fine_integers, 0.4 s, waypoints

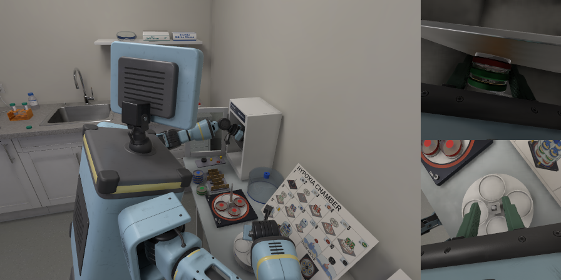R 394 -238 115, 36 45 -81, 76 -65 -2, 37. L 764 205 208, 70 -53 -48, 60 80 -1, 58. Base. Camera -72 -628 850, 47 74 -49, 85 -53 2
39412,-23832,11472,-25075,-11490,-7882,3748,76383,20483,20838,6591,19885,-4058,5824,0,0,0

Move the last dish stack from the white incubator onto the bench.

39404,-23828,11475,-25075,-11491,-7883,3748,64656,29366,21164,6528,19894,-4002,5385,-2,3,0
